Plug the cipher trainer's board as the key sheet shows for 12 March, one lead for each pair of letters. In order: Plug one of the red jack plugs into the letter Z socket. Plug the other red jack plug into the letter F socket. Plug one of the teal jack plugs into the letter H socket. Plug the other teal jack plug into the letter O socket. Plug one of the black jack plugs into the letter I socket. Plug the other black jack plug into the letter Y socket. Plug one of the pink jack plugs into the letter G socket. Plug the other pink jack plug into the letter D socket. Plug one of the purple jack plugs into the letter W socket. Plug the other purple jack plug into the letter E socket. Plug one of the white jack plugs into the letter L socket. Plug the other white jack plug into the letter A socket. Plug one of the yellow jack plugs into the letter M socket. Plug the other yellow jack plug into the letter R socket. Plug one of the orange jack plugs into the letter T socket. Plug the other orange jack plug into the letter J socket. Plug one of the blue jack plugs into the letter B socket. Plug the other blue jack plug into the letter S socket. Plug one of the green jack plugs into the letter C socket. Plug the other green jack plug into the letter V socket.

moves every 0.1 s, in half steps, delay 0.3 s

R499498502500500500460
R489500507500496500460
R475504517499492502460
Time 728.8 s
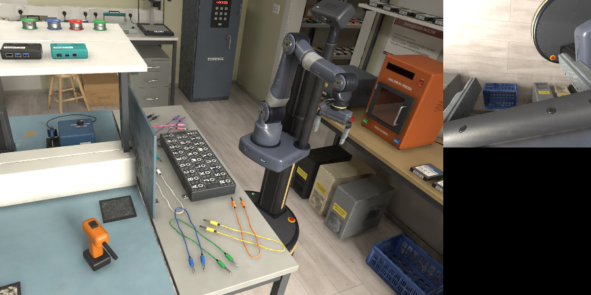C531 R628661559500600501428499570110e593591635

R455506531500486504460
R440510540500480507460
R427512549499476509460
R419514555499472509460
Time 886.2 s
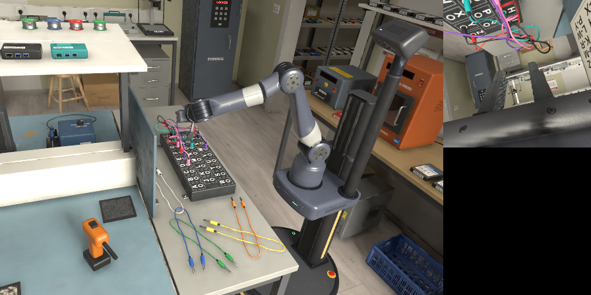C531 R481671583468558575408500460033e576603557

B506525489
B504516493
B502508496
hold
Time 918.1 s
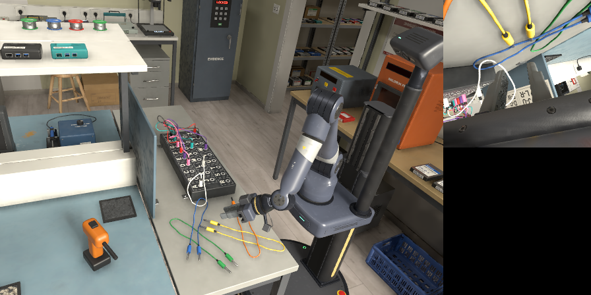C531 R529715493421556524469496405030e597605506

hold
hold
hold
hold
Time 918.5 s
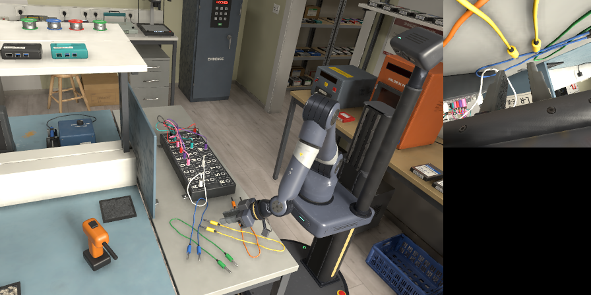C531 R529721493422557525470500405030e594608502

R499500502
hold
hold
R499498502
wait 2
R489514507
R475526513
R470532514
R475532510
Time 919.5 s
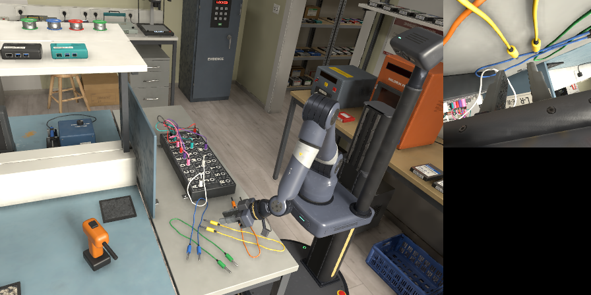C531 R528721493422557525470500405030e594608502

R484526507
R492516505
R496508502
R499504502
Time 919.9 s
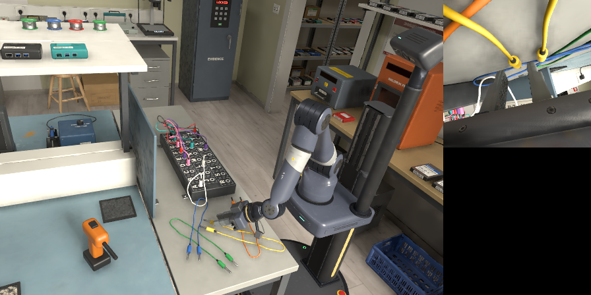C531 R523728495422557525469500405030e587613500

hold
R501500503500500500471
hold
hold
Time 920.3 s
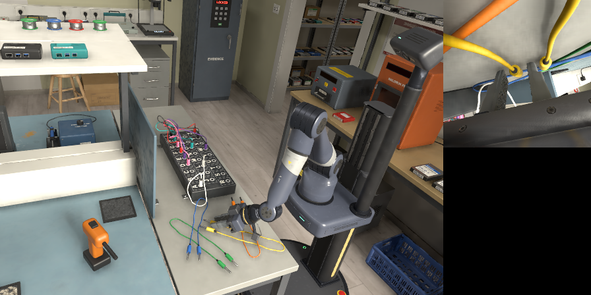C531 R522730496422557525469500405030e585616499

hold
hold
hold
R500496500
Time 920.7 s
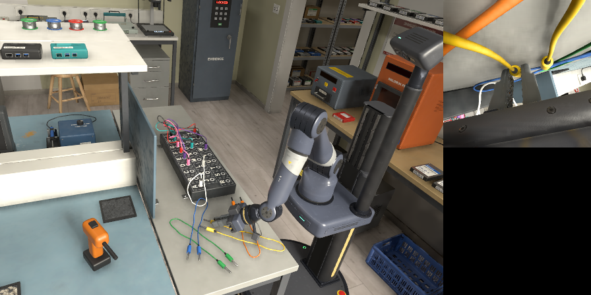C531 R522730496422557525469500405014e585616499

R499482502496498502500
R501462503492500505500
R501440506489500507500
R502422508483502508500
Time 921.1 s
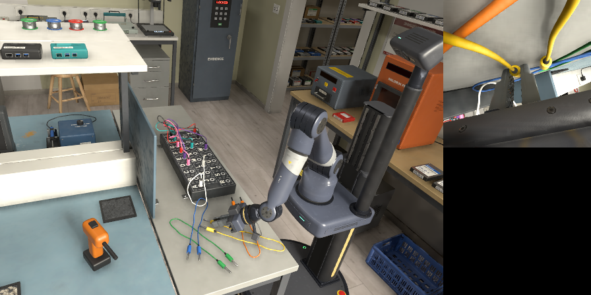C531 R522730496422557525469500405013e585615499

R503410514476502509500
R503402518471502508500
R504410524468504506500
R504420528465504507500
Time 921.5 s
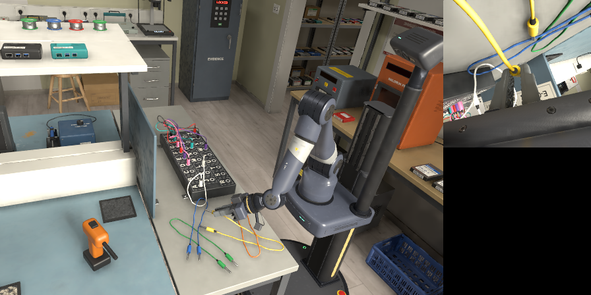C531 R522716497419555519470488405013e591607507

R503430533465504504500
R504442535464506501500
R505454538465506499500
R502460542464506497500
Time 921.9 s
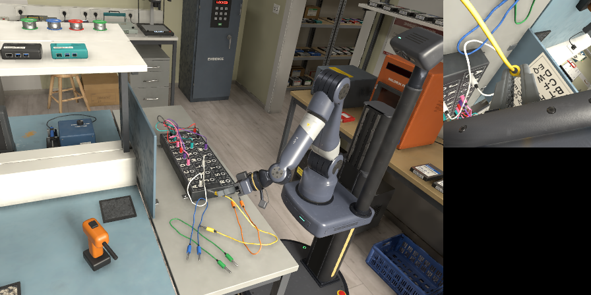C531 R523697502416554508469464412012e605595525

R500468545465508495500
R499476547466510493500
R498484548468512492500
R497486550469514490500
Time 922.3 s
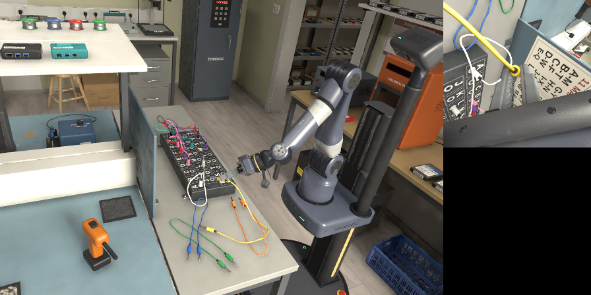C531 R523687510417555497464442427012e617590539

R496490552470514488500
R493494552470514488500
R490498555469516485500
R490500555472516485500
